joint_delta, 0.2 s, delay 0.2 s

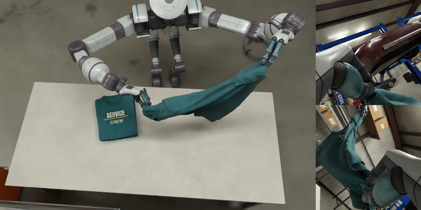R joints 138 64 -80 99 129 -23 -51, 850 -228 1241, 71 43 -56, 18 66 73, 0, tips 20 44 154, 30 64 155, 3 63 156. L joints 144 44 -42 62 103 -60 -19, 853 339 1561, 64 -55 -55, -40 37 -84, 0, tips 22 -50 154, 30 -62 155, 4 -61 155. Torso joints 277. Base. Camera 1487 -218 2638, -42 3 -91, 15 99 -3

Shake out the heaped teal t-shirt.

R588487468439529480658500t505535486i499478490m504487493 L413563526552558497450500t504467485i498522489m502512493
